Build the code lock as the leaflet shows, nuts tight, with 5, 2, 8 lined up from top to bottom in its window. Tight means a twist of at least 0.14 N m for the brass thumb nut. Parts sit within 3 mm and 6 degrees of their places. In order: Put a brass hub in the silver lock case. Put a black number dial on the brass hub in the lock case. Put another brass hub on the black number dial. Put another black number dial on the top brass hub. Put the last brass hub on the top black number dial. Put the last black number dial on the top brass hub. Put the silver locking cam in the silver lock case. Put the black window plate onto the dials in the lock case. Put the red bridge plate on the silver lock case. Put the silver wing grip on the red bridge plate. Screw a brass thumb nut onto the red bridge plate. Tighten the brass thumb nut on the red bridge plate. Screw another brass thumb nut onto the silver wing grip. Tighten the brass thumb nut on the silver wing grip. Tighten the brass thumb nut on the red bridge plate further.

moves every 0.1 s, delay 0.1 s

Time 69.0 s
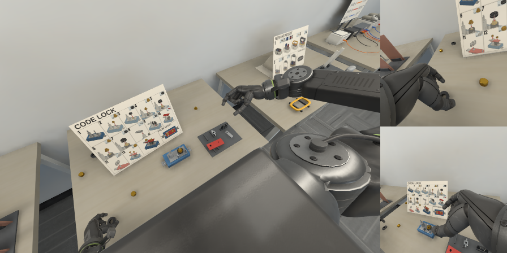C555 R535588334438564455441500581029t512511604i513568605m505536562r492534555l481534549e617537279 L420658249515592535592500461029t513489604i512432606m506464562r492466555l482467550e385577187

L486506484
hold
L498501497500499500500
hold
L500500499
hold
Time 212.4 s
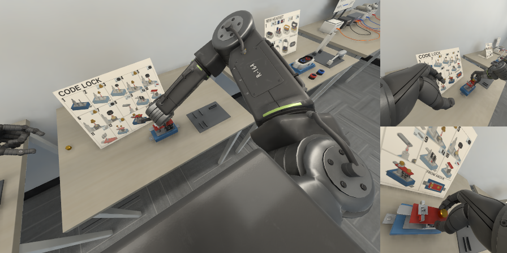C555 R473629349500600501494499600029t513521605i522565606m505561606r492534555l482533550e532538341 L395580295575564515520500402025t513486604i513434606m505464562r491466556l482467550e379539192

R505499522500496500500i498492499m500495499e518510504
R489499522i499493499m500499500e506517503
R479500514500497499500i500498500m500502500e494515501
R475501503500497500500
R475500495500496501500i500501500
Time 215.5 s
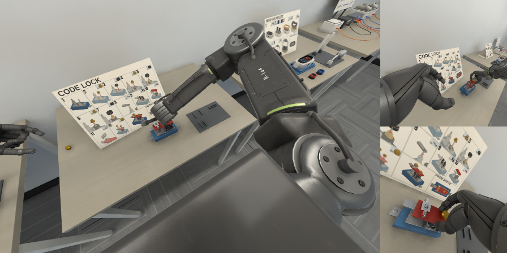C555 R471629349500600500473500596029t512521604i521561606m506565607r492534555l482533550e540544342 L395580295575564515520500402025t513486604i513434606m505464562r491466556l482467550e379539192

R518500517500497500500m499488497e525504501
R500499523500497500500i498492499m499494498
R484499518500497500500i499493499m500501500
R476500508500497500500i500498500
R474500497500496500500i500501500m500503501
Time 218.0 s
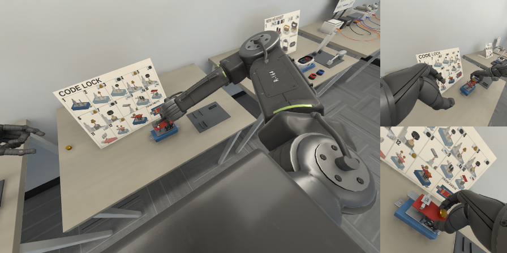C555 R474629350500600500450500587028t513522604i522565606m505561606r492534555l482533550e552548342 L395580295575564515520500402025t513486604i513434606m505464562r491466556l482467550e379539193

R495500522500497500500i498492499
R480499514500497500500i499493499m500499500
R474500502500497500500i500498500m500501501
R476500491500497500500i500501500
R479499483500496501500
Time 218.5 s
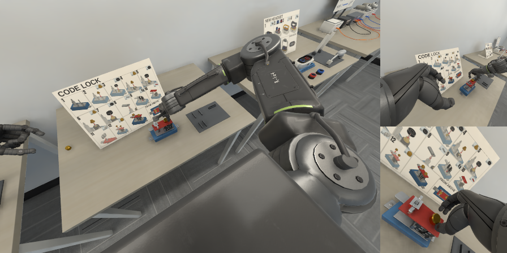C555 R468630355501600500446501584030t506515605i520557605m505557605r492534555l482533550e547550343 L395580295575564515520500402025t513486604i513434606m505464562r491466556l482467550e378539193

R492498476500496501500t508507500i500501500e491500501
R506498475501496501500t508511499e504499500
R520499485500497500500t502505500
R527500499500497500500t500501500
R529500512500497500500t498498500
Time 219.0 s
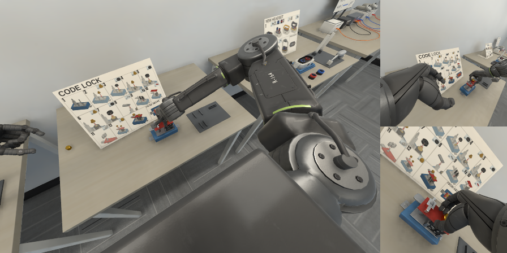C555 R470629348500600500442500581025t514523605i520558605m506563607r492534555l482533550e550550343 L395580295575564515520500402025t513486604i513434606m505464562r491466556l482467550e379539193

R527501519500497500500m499494498
R511500522500497500500t499499500m499490497
R492499521500497500500i498492499e490496502
R479499511500496500500i499494499m500499500e477496503 Le500495503
R475500499i500499500m500501501
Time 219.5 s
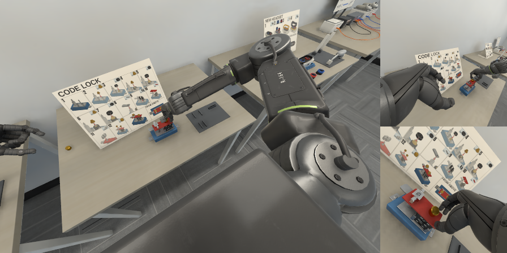C555 R471630356500600500438500579023t513521604i520557605m505556604r492534555l482533550e552549342 L395580295575564515520500402025t513486604i513434606m505464562r491466556l482467550e378539193

R477500488500497500500m500502501
R481498481500497500500
R494498475500496501500t508507500
R509499475500496501500t508510499
R522500487500496500500t503504500e521499498
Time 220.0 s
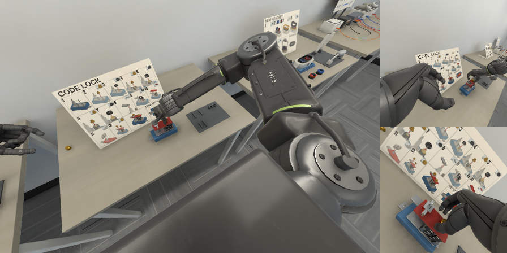C555 R466629349500600500434500575024t513521605i520557605m505558605r492534555l482533550e548549343 L395580295575564515520500402025t513486604i513434606m505464562r491466556l482467550e379538193

R527500502500497500500t500501500e524496497 Le499503502
R527500515500497500500t499499500
R524500522500497500500m499493498e525499496
R508500524500497500500t499499500m499490497e510505499
R490499520500497500500i498492498
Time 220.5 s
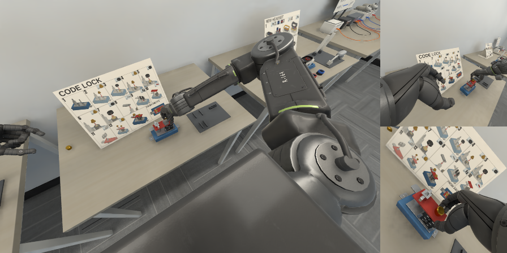C555 R475630353500600500430500572026t513521604i521562606m505558605r492534555l482533550e558549341 L395580295575564515519500402025t513486604i513434606m505464562r491466556l482467550e379539193

R478499509500497500500i499493499m500499500
R477499496500497500500i500499500m500501501
R488500487500496500500
R500499484
R504499487t507505500i500501500
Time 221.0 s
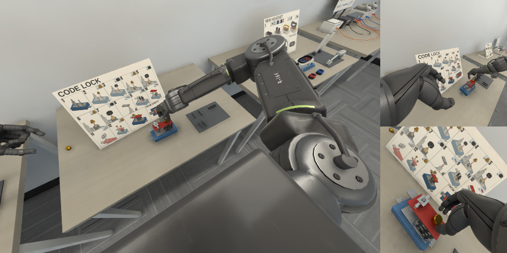C555 R468630353500600500427500568028t508517605i520557605m505557605r492534555l482533550e552550342 L395580295575564515520500402025t513486604i513434606m505464562r491466556l482467550e378539193

R504499492t506506500
R503499497500499500500t502503500
Rt500501500
Rt499499500
hold
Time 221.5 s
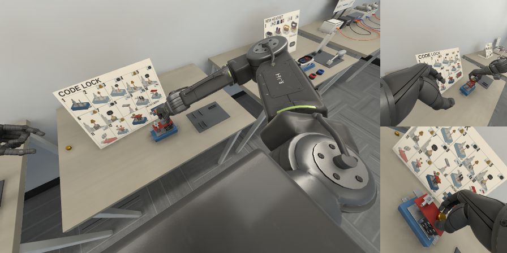C555 R469630351500600500426500568023t513522605i520558605m505557605r492534555l482533550e554550342 L395580295575564515520500402025t513486604i513434606m505464562r491466556l482467550e379539193

R501500499
hold
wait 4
R501499489
R502499482
R508499488500499500500
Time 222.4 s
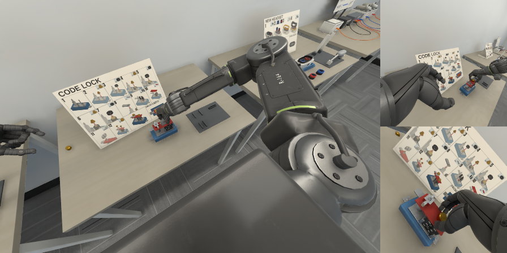C555 R469630349500600500426500568025t513521605i520558605m505560606r492534555l482533550e554551342 L395580295575564515520500402025t513486604i513434606m505464562r491466556l482467550e379539193

R516500502500498500500e514496499
R521500516500497500500m500495498e518494496
R521500523500497500500m499491498e515491497
R506500523500497500500m499489497
R488499519500497500500i498492499m499494498
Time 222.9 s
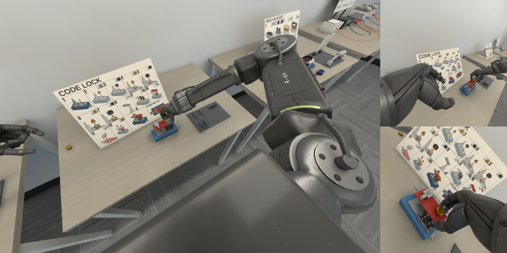C555 R474630354500600500424500565026t513521605i521562606m505557605r492534555l482533550e559549341 L395580295575564515520500402025t513486604i513434606m505464562r491466556l482467550e379539193

R477500506500496500500i498493499m499500500
R475500494i500498500m500502501
R480500483501497500500i500501500m500503501
R486498476501496501500
R499498474500496501500t508507500i500501500
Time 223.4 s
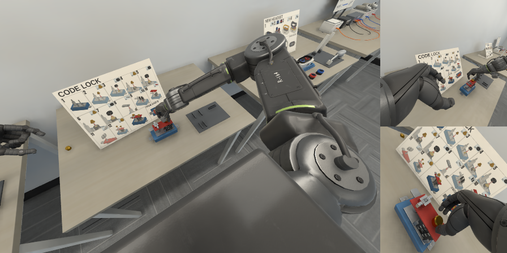C555 R466630352500600500421500561031t508514605i520557605m505558605r492534555l482533550e550549342 L395580295575564515520500402025t513486604i513434606m505464562r491466556l482467550e378539193

R514499478500496501500t507510499
R524500492500497500500t502504499
R526500508500497500500t500501500
R523500521500497500500t499499500
R519500527500497500500m499493498e515498497
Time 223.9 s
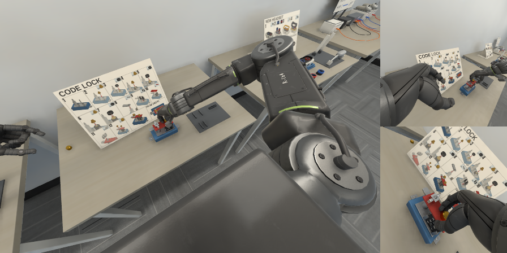C555 R472630350500600500417500556028t513522604i521560606m506565607r492534555l482533550e558550341 L395580295575564515520500402025t513486604i513434606m505464562r491466556l482467550e379539193

R502500524500497500500t499499500m499490498
R485499517500497500500i498492499m500495499
R476499503500496500500i499494499m500499500
R476499490500496500500i500499499m500501500
R482499480i500501500
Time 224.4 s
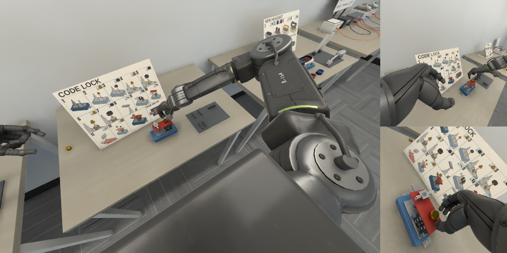C555 R468631355500600500415500552025t510518605i520556605m505556605r492534555l482533550e554550342 L395580295575564515520500402025t513486604i513434606m505464562r491466556l482467550e378539193

R489499475500497501500
R503499474500497501500t509507500
R516498480500496500500t508510499
R524499495500496500500t502504499
R524500511500496500500t499501500
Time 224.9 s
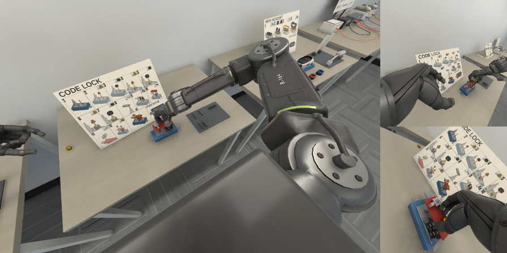C555 R470630347500600500412500548023t514522604i520558605m505558605r492534555l482533550e557551342 L395580295575564515520500402025t513486604i513434606m505464562r491466556l482467550e379539193

R520500523500497500500t498499500
R516500529500497500500m499494499e508495498
R500500524500497500500m499491498e495497501
R484500516500497500500i498493499m500494499
R476499500500497500500i499494499m500499500
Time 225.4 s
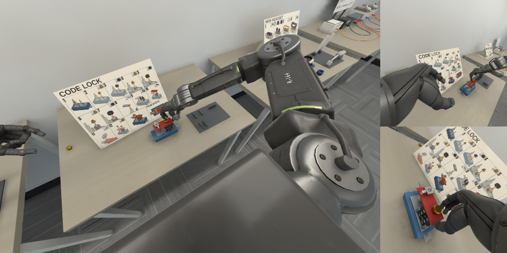C555 R472630356500600500410500543024t513521604i520559605m505556605r492534555l482533550e558549341 L395580295575564515519500402025t513486604i513434606m505464562r491466556l482467550e378539193

R479499489500497500500i500498500m500501500
R493499484501497500500
R505499484500497501500i500501500
R509499488500498501500t508504501
Rt508505500
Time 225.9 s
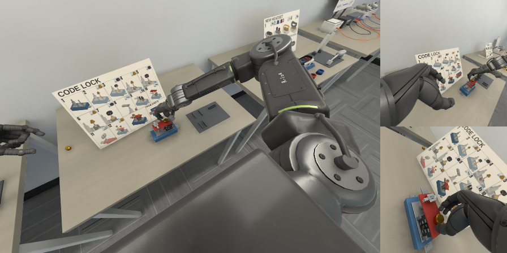C555 R469630351500600500408500539025t511519604i520557605m505557605r492534555l482533550e556550341 L395580295575564515520500402025t513486604i513434606m505464562r491466556l482467550e378539193

R503499497500499500500t504503500
Rt500501500
Rt498499500
hold
hold
R502500500500506500500t500503500i500498500m500498500
